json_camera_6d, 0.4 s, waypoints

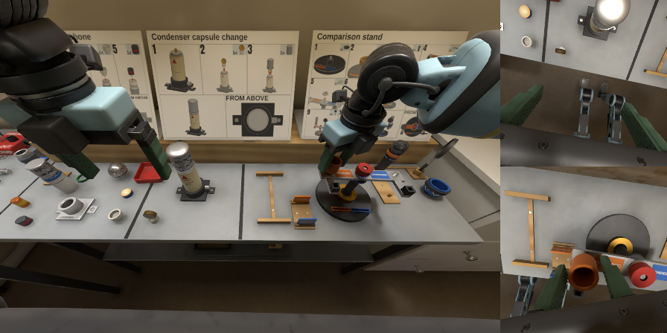R 204 -6 414, -2 65 76, 94 -25 23, 47. L -195 6 263, 0 66 75, 100 1 -2, 110. Base. Head 1 49. Camera 463, 0 -66 -75
{"right": {"position": [0.204, -0.006, 0.414], "rotation": [-0.342, -0.716, 0.609, 0.940, -0.250, 0.234], "gripper": 0.047}, "left": {"position": [-0.195, 0.006, 0.263], "rotation": [0.019, -0.752, 0.659, 1.000, 0.012, -0.015], "gripper": 0.110}, "base": [0.000, 0.000, 0.000], "head": [0.019, 0.851]}

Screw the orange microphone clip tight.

{"right": {"position": [0.204, -0.006, 0.414], "rotation": [-0.691, -0.551, 0.469, 0.723, -0.517, 0.458], "gripper": 0.037}, "left": {"position": [-0.195, 0.006, 0.263], "rotation": [0.019, -0.751, 0.660, 1.000, 0.012, -0.016], "gripper": 0.110}, "base": [0.000, 0.000, 0.000], "head": [0.021, 0.850]}
